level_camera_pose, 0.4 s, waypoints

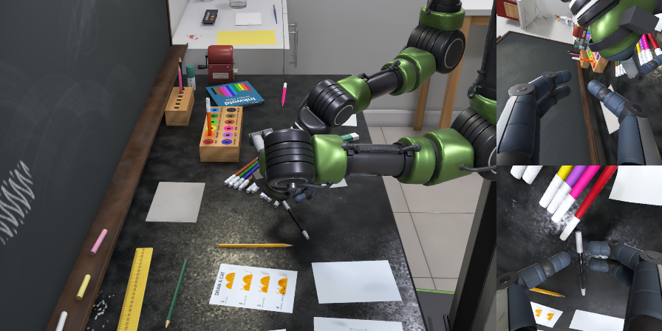R 76 710 971, -7 100 -2, 94 7 34, 20, tips 0 -19 129, 12 18 131, -12 18 131. L 17 549 914, -22 17 96, 16 98 -14, 22, tips 0 20 145, 12 -19 146, -12 -19 147. Base. Camera 734, -1 54 84, 100 2 0
R519678493493600498594507534020t500500500i500500500m500500500 L504637479478517596516598486022t500500500i500500500m500500500 B500500500

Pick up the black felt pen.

R519684493503600501595497532020m500499500 L504637478478517596516598486022m500501500
